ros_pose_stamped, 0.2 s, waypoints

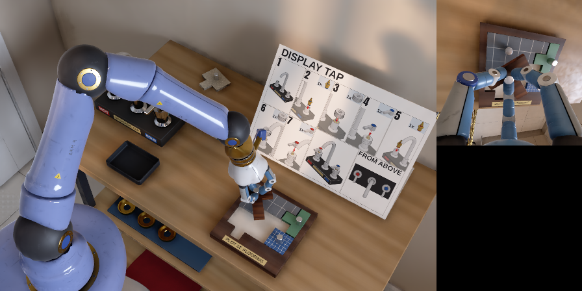R 461 -267 87, 15 -21 -97, -41 -90 13, 9, tips 0 -13 145, 9 6 144, -12 6 145. Base. Camera -199 -572 1212, 51 32 -79, 53 -85 0
pose: {position: {x: 0.4613, y: -0.2674, z: 0.0868}, orientation: {x: 0.972, y: -0.200, z: 0.092, w: 0.086}}
gripper: {position: 0.0093}
thumb: {thumb_x: 0.0000, thumb_y: -0.0134, thumb_z: 0.1449}
index: {index_x: 0.0090, index_y: 0.0064, index_z: 0.1441}
middle: {middle_x: -0.0123, middle_y: 0.0057, middle_z: 0.1450}
base: {forward: 0.0000, left: 0.0000, turn_left: 0.000}

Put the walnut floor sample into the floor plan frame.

pose: {position: {x: 0.4589, y: -0.2795, z: 0.0855}, orientation: {x: 0.951, y: -0.281, z: 0.088, w: 0.091}}
gripper: {position: 0.0000}
thumb: {thumb_x: -0.0010, thumb_y: -0.0004, thumb_z: 0.1369}
index: {index_x: -0.0033, index_y: -0.0014, index_z: 0.1369}
middle: {middle_x: 0.0065, middle_y: -0.0035, middle_z: 0.1330}
base: {forward: 0.0002, left: -0.0003, turn_left: 0.000}
